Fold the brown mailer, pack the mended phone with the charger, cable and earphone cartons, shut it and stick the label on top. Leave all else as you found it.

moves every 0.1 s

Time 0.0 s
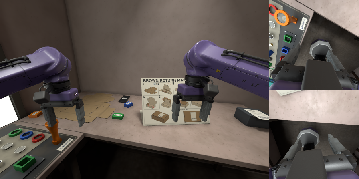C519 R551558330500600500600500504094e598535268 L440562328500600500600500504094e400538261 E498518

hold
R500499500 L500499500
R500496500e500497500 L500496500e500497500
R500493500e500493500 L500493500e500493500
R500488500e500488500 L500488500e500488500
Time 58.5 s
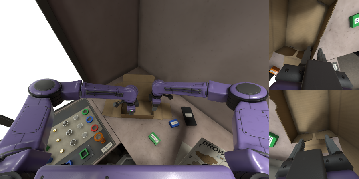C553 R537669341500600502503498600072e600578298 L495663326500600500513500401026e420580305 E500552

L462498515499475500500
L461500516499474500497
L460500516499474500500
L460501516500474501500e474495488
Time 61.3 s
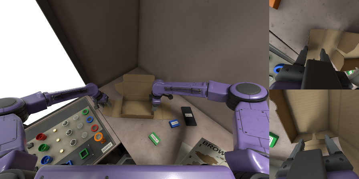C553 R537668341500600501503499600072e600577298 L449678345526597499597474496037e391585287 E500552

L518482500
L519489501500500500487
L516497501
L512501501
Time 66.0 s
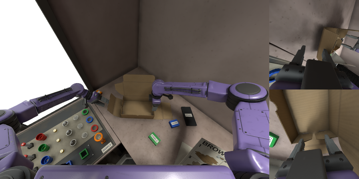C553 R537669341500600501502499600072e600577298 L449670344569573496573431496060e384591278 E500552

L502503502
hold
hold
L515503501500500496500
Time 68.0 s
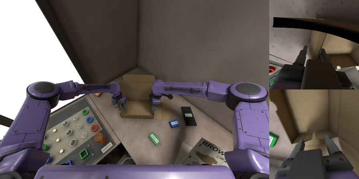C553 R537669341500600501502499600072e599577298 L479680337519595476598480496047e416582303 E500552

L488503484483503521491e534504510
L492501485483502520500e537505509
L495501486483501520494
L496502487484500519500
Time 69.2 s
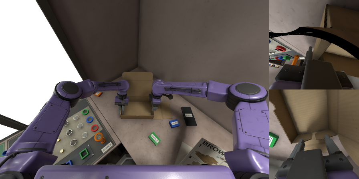C553 R537669341500600501502499600072e600577298 L477680330491586450600509498015e435585307 E500552

L499519502
L499521502
L499518501497502504500
L499515500
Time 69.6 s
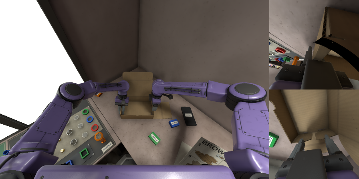C552 R537669342500600501503499600071e599578300 L476682332490587451599510497017e437587308 E500552

L500513500
L500512499494501503507
hold
hold
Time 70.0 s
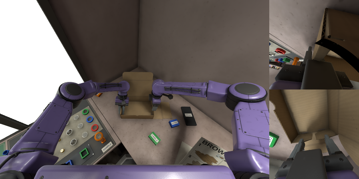C552 R537669342500600501503499600071e600578300 L476682332489587453599510497017e437587308 E500552

L500511498
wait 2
L500505498
L500500498
L500499498
L500499498494501502510
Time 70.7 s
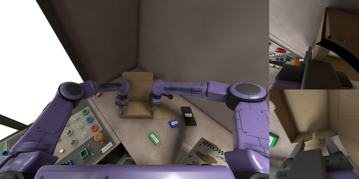C553 R537668341500600501503499600071e600578299 L476682331489587451599511496018e437587307 E500552

L501501498
hold
hold
L501502499498500500500
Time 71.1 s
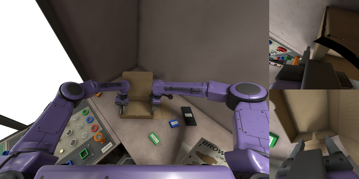C553 R537669341500600501503499600072e600578299 L476681331488586450599512496028e438587307 E500552

L502496502503501498500
L504488505510501494500e475479500
L504481509516502492500e467469499
L504476513520502491500e464466498
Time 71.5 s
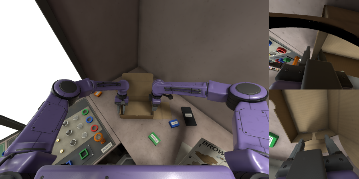C553 R537669341500600501503499600071e599577298 L476678332491590457600508496028e432582307 E500552

L504475516521502493500
L504476519522501494500
L503476521523501495500
L501477522522500496500
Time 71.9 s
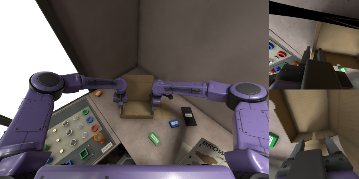C553 R537669341500600501503499600071e600577298 L477670337497598480600502495028e423571306 E500552

L494482521519500497500
L488489520515500497500e480486492
L488500514e485498495
L492509509
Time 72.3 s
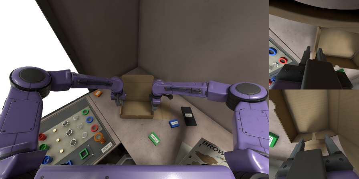C553 R537668341500600501503499600071e600577298 L475666343500600499600500495028e418565303 E500552

L497514504
L499515502
L500514502
L499516502
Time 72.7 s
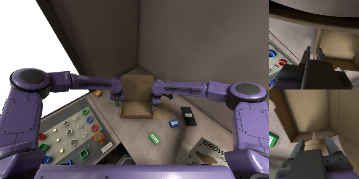C553 R537669341500600501503499600071e599578299 L474668344501600500600499495027e417566304 E500552

L499516502500500501500
hold
hold
hold
L499511502
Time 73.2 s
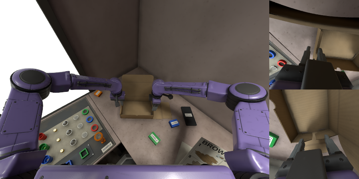C553 R537669342500600501503499600071e599578299 L474668344502600500600498495027e417566304 E500552

R501506501 L499508502
R504495501499501500500 L499507502
R507484501499504500500
R512480501499517500500
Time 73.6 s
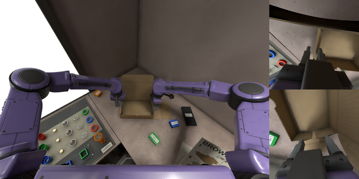C553 R538666341500600501505499600072e600576298 L474667343501600500600499495027e417566303 E500552

R516481501499531500478e514485491
R521490500499542500500
R525495501499547500465
R527500500500549500500
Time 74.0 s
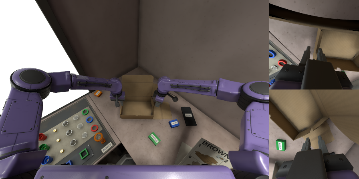C553 R544663340500600500541500591029e605572295 L474668343501600500600499495027e417566303 E500552

R529502500500549500480e514493489
R535508500500549500500e519498485
R544515500499549500493e522503482
R554524499499550500500
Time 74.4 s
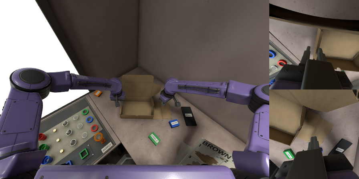C553 R556664340500600500585500552000e610570291 L474668343501600500600499495028e417566303 E500552

R561532499499549500500
R559538499500545500500
R552542500500539500500e514516487
R536542500500527500500e506518493
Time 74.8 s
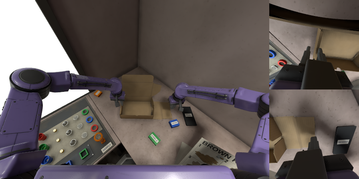C553 R574676339500600500600500507000e616573285 L474668343501600500600499495027e417566303 E500552

R520539501
R508528501
R502516501
hold
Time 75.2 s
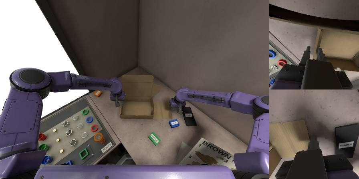C553 R577684339500600500600500498000e616578285 L474668343501600500600499495028e417566303 E500552

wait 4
R500502502
R500502504
hold
hold
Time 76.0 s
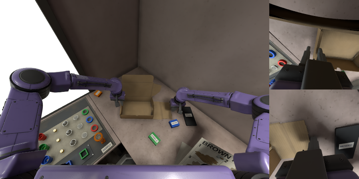C553 R577684340500600500600500498000e616578286 L474668343501600500600499495027e417566303 E500552

hold
hold
R499505501
R498508501
R494509501
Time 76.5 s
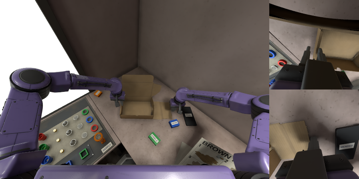C553 R577685340500600500600500498000e615579286 L474668343501600500600499495027e417566303 E500552

R490506502
R490503502
R491500502
R492488502
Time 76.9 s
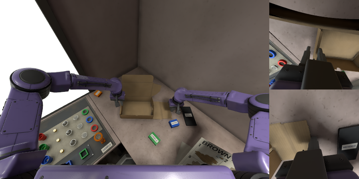C553 R575686340500600500600500498000e614579288 L474668343501600500600499495027e417566304 E500552

R491474502e506488495
R482462502e504484496
R473459502e501483499
R471469502
